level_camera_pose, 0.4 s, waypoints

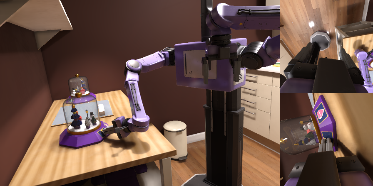R -215 417 935, -87 29 39, 27 96 -12, 5. L 276 157 704, 0 100 0, -100 0 10, 94. Base. Camera 459, -3 24 97, 99 10 0
R446604484413529539527596488005 L569539426500600500400500510094 B500500500

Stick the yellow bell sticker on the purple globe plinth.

R445606484421551535547586479007
